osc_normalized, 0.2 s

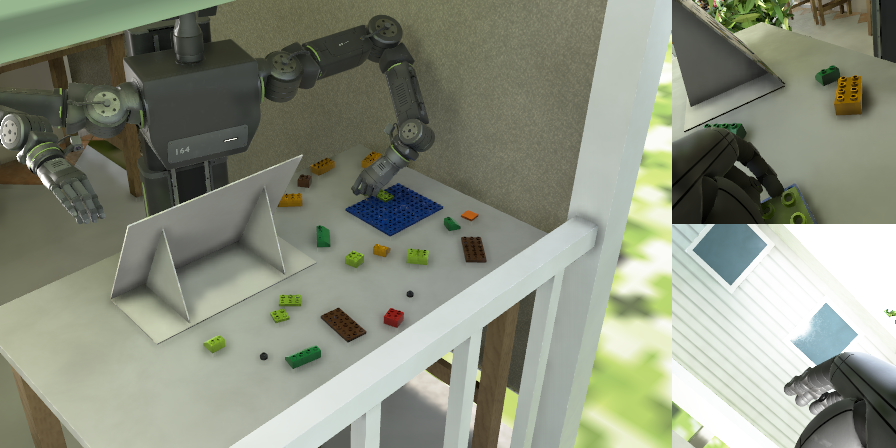R 470 -340 323, 48 13 -87, 84 22 50, 81, tips 13 -10 103, 18 89 104, 3 90 105, -11 90 102, -24 88 86. L 213 366 42, -37 -8 -93, -22 98 0, 17, tips 15 -19 91, 14 -58 92, 5 -38 53, -9 -35 47, -18 -35 43. Base. Camera 1721 -504 1077, -74 39 -55, 46 89 0

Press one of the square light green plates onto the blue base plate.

[0.003, 0.002, -0.001, 0.000, 0.000, 0.000, -1.00, 0.000, 0.000, 0.000, 0.000, 0.000, 0.000, 0.000, 0.000, 0.000, 0.000, 0.000, 0.000, 0.000, 0.000, 0.000, 0.032, 0.001, -0.073, 0.005, 0.002, 0.019, 0.96, -0.006, 0.000, 0.001, 0.000, 0.000, 0.000, 0.000, 0.000, 0.000, 0.000, 0.000, 0.000, 0.000, 0.000, 0.000, 0.000, 0.000, 0.000]
